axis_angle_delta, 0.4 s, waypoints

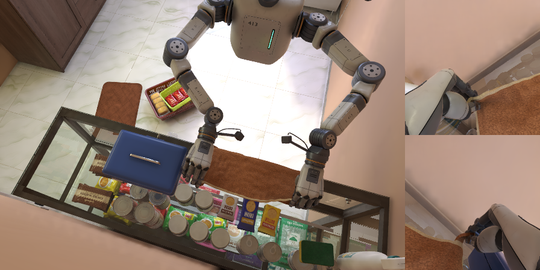R 704 -64 1045, 71 -12 -69, 70 12 70, 0, tips 15 42 125, 22 52 126, 5 45 124, -13 47 121, -28 49 109. L 673 253 1030, 47 -3 -88, -88 0 -47, 0, tips 16 -38 125, 22 -52 126, 5 -45 125, -12 -47 122, -27 -49 109. Camera 911 46 1949, -38 -14 -91, -29 96 -3

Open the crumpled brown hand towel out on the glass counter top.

right position: 5.3 0.2 -0.7; rotation: -0.35 -0.93 0.12 2.4; gripper: 0.1; thumb: 0.6 4.1 -2.4; index: -0.3 -2.6 -1.3; middle: 0.0 -0.9 -0.6; ring: 0.0 0.0 0.0; little: 0.0 0.0 0.0
left position: 4.7 0.0 -0.5; rotation: 0.28 -0.92 0.27 2.2; thumb: 0.5 -4.2 -2.5; index: -0.5 2.6 -1.3; middle: 0.1 0.9 -0.6; little: 0.0 0.0 0.0
